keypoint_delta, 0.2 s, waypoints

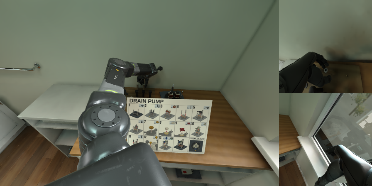R 498 176 -88, 0 100 0, 91 0 42, 96, tips 15 -12 123, 21 106 124, 4 106 125, -13 107 122, -28 104 102. L 37 563 758, 0 100 0, 53 0 -85, 30, tips 15 -24 125, 24 -69 125, 6 -69 126, -10 -40 66, -22 -39 60. Base. Head 65 41. Camera 1484, 0 65 76, 100 0 0

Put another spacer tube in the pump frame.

R500500500500500500500500500 L500502500497500504502500496t500500500i500499501m500500500r500500500l500500500 B500500500
